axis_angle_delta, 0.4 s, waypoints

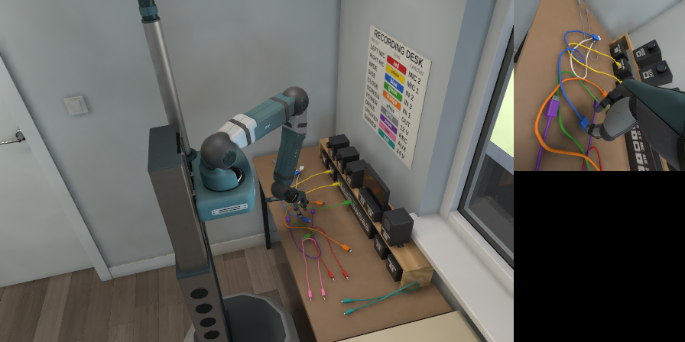R 376 188 51, 22 -17 -96, 63 78 0, 17, tips 15 25 124, 15 69 125, 6 44 74. Base. Camera 39 -998 1219, 10 79 -60, 98 -20 -9

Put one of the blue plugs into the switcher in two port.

position: 0.1 -0.1 -0.4; rotation: 0.44 0.31 -0.85 1.5; thumb: 0.0 0.1 0.0; index: 0.0 -0.1 0.0; middle: 0.0 -0.1 0.0
base: 0.0 0.0 0.0
